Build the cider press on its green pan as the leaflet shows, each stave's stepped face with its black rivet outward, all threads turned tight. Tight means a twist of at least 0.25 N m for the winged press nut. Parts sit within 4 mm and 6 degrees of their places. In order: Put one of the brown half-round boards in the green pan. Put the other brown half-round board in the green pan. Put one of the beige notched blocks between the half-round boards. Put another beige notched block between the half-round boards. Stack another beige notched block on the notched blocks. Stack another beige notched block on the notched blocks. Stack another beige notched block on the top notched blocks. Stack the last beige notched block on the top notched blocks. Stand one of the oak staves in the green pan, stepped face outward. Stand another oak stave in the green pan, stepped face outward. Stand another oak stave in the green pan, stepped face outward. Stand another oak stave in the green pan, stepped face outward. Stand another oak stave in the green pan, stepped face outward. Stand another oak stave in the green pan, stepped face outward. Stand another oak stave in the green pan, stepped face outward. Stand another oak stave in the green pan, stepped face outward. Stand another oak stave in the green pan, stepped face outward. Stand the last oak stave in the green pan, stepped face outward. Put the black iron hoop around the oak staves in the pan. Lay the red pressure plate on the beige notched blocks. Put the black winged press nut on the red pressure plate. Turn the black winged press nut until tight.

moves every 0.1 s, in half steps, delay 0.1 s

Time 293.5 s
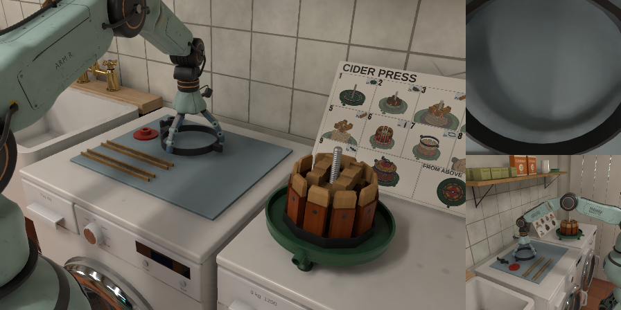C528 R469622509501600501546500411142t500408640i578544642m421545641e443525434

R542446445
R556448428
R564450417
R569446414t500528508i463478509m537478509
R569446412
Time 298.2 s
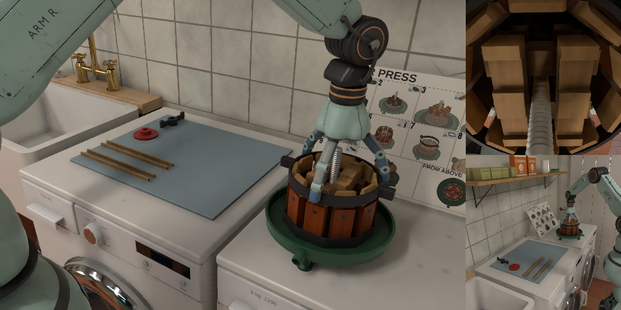C528 R547594409502600501544500410142t500408640i578544642m421545641e476490380

R500510498
R500506500
hold
R500502500
hold
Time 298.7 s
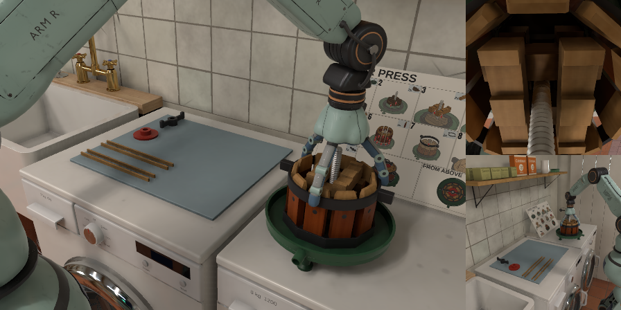C528 R547596409501600500544500410142t500408640i578544642m421545641e476491381

hold
R500504500t501518507i480485508m519485508
Rt500508503i492494504m508494504
Rt500499499i501501499m499501499
R500504500t500497498i503502498m498502498
Rt500496497i504502497m496502497
Rt500487490i515509489m486508490
Rt500484487i516510488m485509489
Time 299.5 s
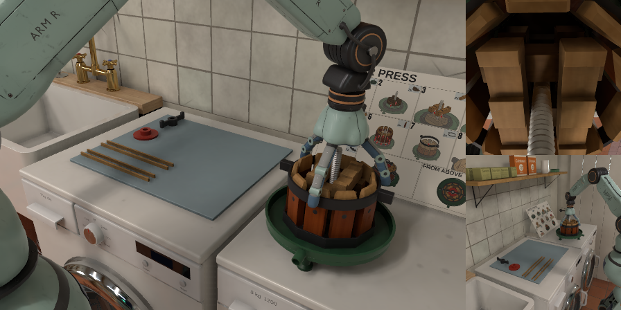C528 R547597409501600500544500410142t500404638i581546639m418547638e476491381

Rt500488491i512508491m489507492
Rt500496496
R500498500t500506504i494497504m506497504
R500490500t500512510i488493509m512493509
R500480500t500512510
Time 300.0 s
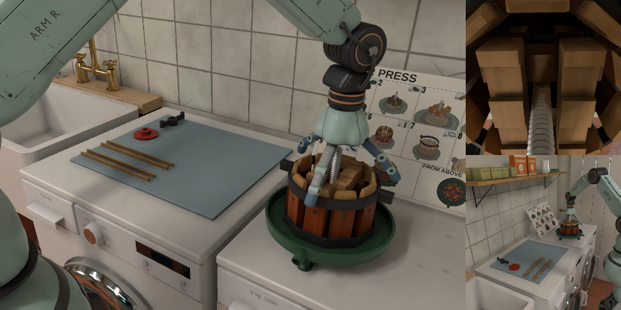C528 R547596409502600501544500410142t500392628i595555629m405555629e476491381

R500470500t500512509i491495506m509495506
R500462500t500513508i493496505m507496505
R500448500t500511508i488493509m513493509
R497440504500496500500t500509506i489494508
R479446522500476500500t500508504i489494506m511494506
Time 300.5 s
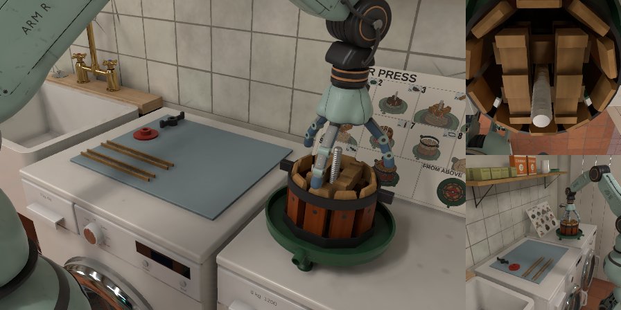C528 R547585409502600501544500410142t500413644i578545642m422545642e473488379

R458458544498454500500t500509502i488493503m511494503
R440482561498438500500t500507501i490494501m510494501
R431506569500428502500t500505500i489494500m512493500
R427516575500424502500t500503500i490494500m510494500
R425520575500422500500t500506500i490494500m511494500
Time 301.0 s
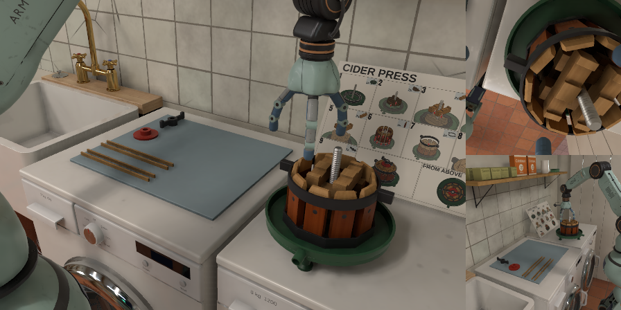C528 R533580423502600500583499445129t500424647i561535647m439535646e464483383

R428518573500424500500t500510500i490494500m511494500
R425518575500424502500t500510500i490494500m511494500
R427518575500424502500t500509500i490494500m511494500
R430518573500424500500t500508500i489494500m511494500
R428518573500424500500t500509500i489494500m511494500
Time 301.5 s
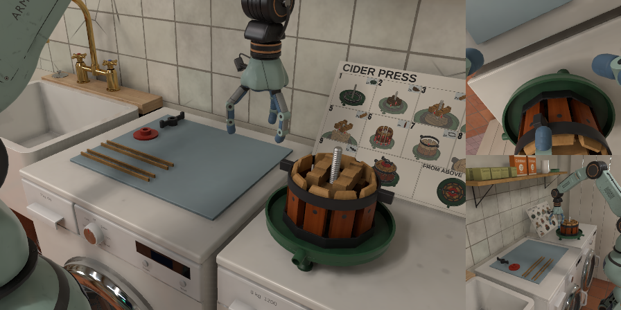C528 R513585444502600500599498514097t500436647i546527647m455526646e457482391

R428516573500424502500t500510500i490494500m510494500
R428516573500424502500t500510500i490494500m510494500
R427518575500422502500t500510500i491495500m505497500
R427518575502424502500t500509500i496498500m504497500
R428518573502424500500t500512500i496498500m503498500
